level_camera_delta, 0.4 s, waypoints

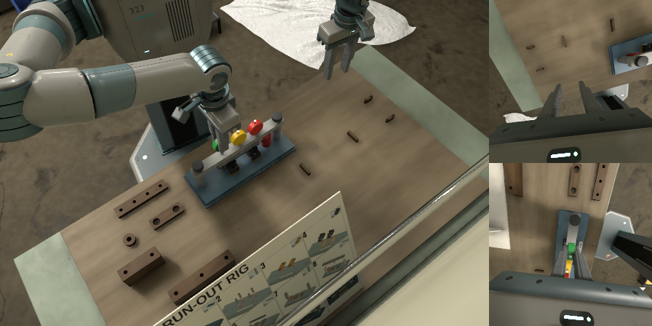R -87 809 523, 0 100 0, -58 0 81, 15. L 218 801 745, 0 100 0, -89 0 -45, 43. Base. Camera 977, -3 87 50, 100 4 0

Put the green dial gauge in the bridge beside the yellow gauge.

R500511500500500500493 L500500500 B500500500
